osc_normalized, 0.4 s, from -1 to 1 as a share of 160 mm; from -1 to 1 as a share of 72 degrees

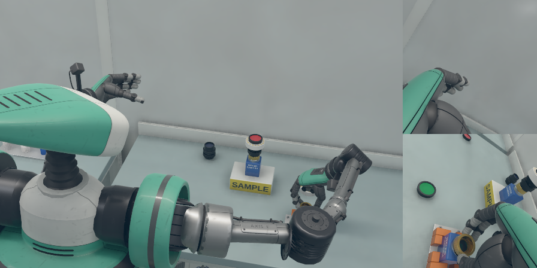R 452 -501 81, -1 -1 -100, 35 94 -1, 26, tips 15 27 124, 24 69 125, 6 68 125, -10 40 63, -21 39 57. L 483 -14 374, 37 -90 -20, -92 -38 -1, 96, tips 15 12 123, 21 -106 124, 4 -106 125, -13 -107 122, -28 -104 102. Base. Camera -754 -450 1126, 81 17 -57, 21 -98 1

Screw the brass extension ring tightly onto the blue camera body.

[-0.003, 0.005, 0.003, -0.008, -0.009, -0.585, 0.77, -0.002, -0.027, 0.011, 0.002, 0.019, 0.010, -0.004, 0.017, 0.009, 0.001, 0.008, -0.028, -0.004, 0.005, -0.021, 0.000, 0.000, 0.000, 0.000, 0.000, 0.000, -1.00, 0.000, 0.000, 0.000, 0.000, 0.000, 0.000, 0.000, 0.000, 0.000, 0.000, 0.000, 0.000, 0.000, 0.000, 0.000, 0.000, 0.000, 0.000]
